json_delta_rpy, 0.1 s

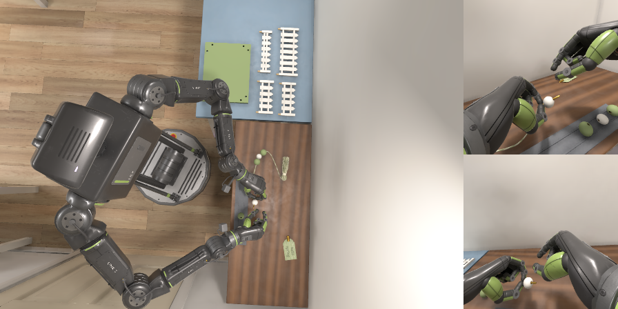R 570 35 156, 2 78 -63, 95 18 26, 4, tips 15 33 124, 16 61 125, 6 43 73, -10 40 65, -22 39 59. L 541 78 83, 39 -46 -80, -92 -29 -28, 0, tips 18 -38 107, 19 -52 108, 7 -45 63, -10 -43 56, -22 -42 50. Base. Camera 415 82 1263, -5 10 -99, 89 46 0

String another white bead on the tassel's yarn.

{"right": {"position": {"x": 0.1, "y": 3.8, "z": -1.8}, "grip": 0.06, "thumb": {"thumb_x": -0.1, "thumb_y": 0.1, "thumb_z": 0.9}}, "left": {"position": {"x": 7.1, "y": 4.5, "z": 4.5}, "rotation": {"roll": -2.1, "pitch": -0.6, "yaw": -3.1}}}
